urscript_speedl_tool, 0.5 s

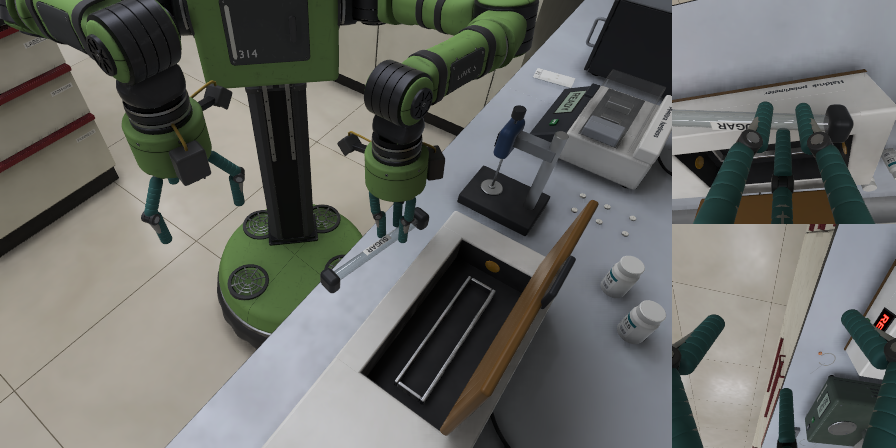R -182 452 401, 0 100 0, 99 0 13, 102. L 87 554 450, 6 99 -8, 35 5 94, 24. Camera 720, 0 77 64, 100 0 0

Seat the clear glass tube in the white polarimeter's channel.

speedl(in_tool([0.000, 0.000, 0.000, 0.00, 0.00, 0.00]), a=5) # right
rq_move(0) # right
speedl(in_tool([-0.170, -0.083, 0.028, -0.03, -0.03, -0.32]), a=5) # left
rq_move(225) # left
